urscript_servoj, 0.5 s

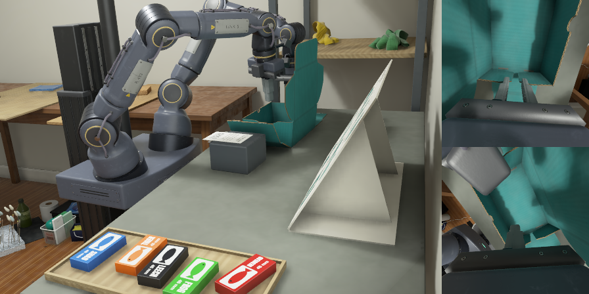R joints -29 45 24 67 -24 78 -11, 450 122 934, 0 18 -98, 91 -41 -7, 0. L joints 21 22 27 89 -31 74 -78, 475 282 883, 1 0 -100, -100 3 -1, 26. Torso joints 357. Base. Camera 950 -1160 1237, -44 84 -31, 89 45 -6
servoj([-0.5086, 0.7927, 0.4190, 1.1778, -0.4226, 1.3686, -0.1936]) # right
rq_move(255) # right
servoj([0.3699, 0.3876, 0.4723, 1.5506, -0.5457, 1.3002, -1.3674]) # left
rq_move(194) # left
set_torso([0.357])
set_base([0.000, 0.000, 0.0000])

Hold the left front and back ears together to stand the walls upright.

servoj([-0.4111, 0.5443, 0.2674, 1.3499, -0.2813, 1.3735, 0.3159]) # right
servoj([0.3768, 0.4008, 0.4661, 1.5649, -0.5501, 1.2793, -1.3669]) # left
rq_move(188) # left
set_torso([0.356])
set_base([0.000, 0.000, -0.0003])
